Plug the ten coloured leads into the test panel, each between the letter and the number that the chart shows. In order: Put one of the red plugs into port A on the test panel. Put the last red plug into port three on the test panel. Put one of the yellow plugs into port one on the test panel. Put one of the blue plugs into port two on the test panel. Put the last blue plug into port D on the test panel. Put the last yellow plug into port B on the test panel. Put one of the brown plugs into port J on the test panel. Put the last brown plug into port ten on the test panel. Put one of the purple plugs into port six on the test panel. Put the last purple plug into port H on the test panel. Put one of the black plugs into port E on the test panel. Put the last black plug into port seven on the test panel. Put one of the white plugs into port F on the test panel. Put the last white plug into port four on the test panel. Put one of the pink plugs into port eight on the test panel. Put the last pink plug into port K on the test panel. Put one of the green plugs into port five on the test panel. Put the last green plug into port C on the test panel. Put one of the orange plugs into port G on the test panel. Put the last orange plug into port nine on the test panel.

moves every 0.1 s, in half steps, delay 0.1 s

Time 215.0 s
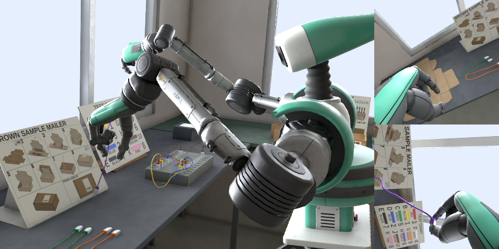C512 R458544664496565576400494501001t514535624i516558626m507544564r490542557l478541552e552555638 L465568491502599514595503469009t515470624i516436625m506456574r490460566l479461560e534554413

R576552586492500499500
R546528550
hold
hold
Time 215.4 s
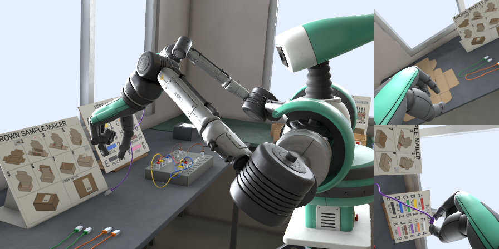C512 R470553679496568573400494500001t513535624i516558626m507544564r490542558l478541553e568563649 L465568492502599514595503469009t515470624i516436625m506456574r490460566l479461560e534554413

hold
R500500500l501500500
hold
R502500502
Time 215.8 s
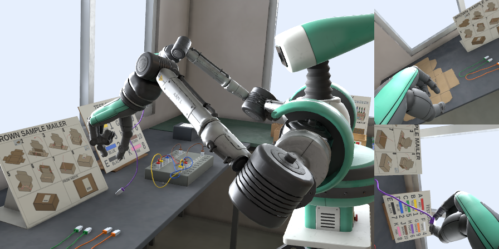C512 R470553678497568573400494501001t513535624i516558626m507544564r490542558l478541553e568563648 L465568491502599514595503469009t515470624i516436625m506456574r490460566l479461560e534554413

R502500502
hold
hold
R500500500
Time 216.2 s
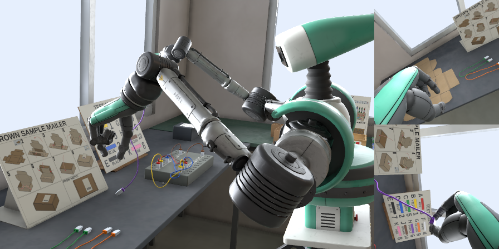C512 R470553678497568573400494501001t513535624i516558626m507544564r490542558l479541553e568563649 L465568491502599514595503469009t515470624i516436625m506456574r490460566l479461560e534554413

hold
hold
R500500498
R500500496 B500499500
R500498496
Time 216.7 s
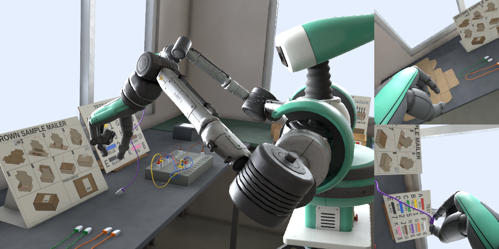C512 R470553678497568573400494501001t513535624i516558626m507544564r490542558l479541553e568563649 L465568491502599514595503469009t515470624i516436625m506456574r490460566l479461560e534554413

R500498496 B501498500
R499498494 B501497500
R497500492 B501496500
R499500492 B501496500
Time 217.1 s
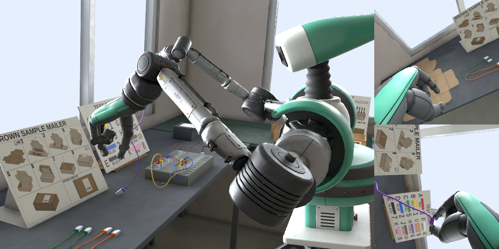C512 R470553678497568573400494501001t513535624i516558626m507544564r490542558l479541553e567563649 L465568492502599514595503469009t515470624i516436625m506456574r490460566l479461560e534554414

R501500490 B501495500
R499500488 B501494500
R498500488 B501494500
R498498488 B501494500
